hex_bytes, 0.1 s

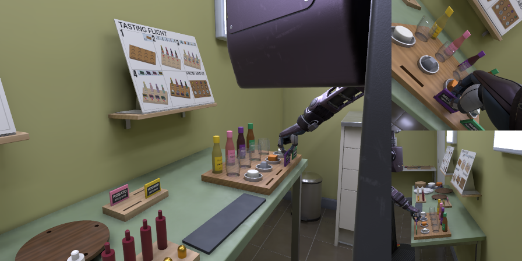R 327 258 896, 0 99 14, -81 -8 57, 0, tips 14 32 104, 20 45 105, 6 45 105, -8 36 47, -18 35 43. Base. Camera 1178, -1 18 98, 100 4 0

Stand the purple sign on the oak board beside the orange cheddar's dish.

7FD80081280C848805FE6800800800800800800800800800800800800800800800800800800
